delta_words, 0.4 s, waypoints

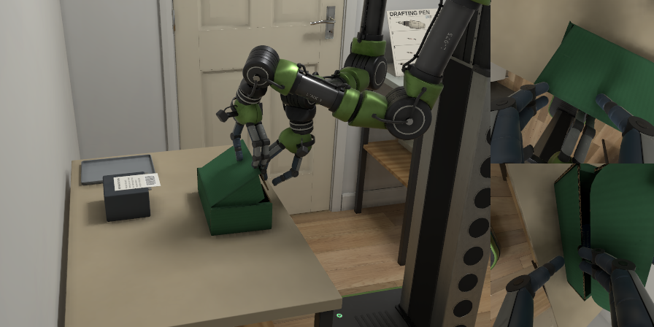R 67 671 1353, -56 82 -12, -80 -57 -18, 21, tips 0 -20 145, 12 18 146, -12 17 146. L 10 592 1295, 5 98 -20, -53 20 83, 70, tips 0 44 145, 12 -43 146, -12 -43 147. Base. Camera 754, 0 42 91, 100 0 0

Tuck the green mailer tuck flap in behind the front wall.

R left 14 down 3 near 3 tipnear 2 tipleft 7 open 5t500501500i500504501m500505501 L right 6 down 8 away 1 tipaway 0 close 1t500500500i500500500m500500500 B500500500
